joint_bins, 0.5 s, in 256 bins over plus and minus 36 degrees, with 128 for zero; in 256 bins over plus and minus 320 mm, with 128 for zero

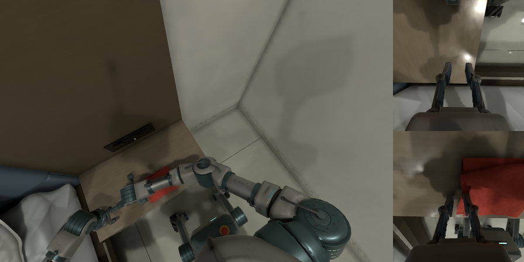R joints 80 -18 -88 60 52 -84 74, 452 208 400, -1 0 -100, 9 -100 0, 22. L joints 101 75 -102 122 70 -69 -39, 436 351 480, -1 0 -100, -100 0 1, 30. Torso joints 49. Base. Camera 335 -23 1284, 31 -19 -93, -51 -86 1

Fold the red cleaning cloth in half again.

134 141 135 157 131 111 136 80 128 128 128 128 128 128 128 81 128 128 128 128
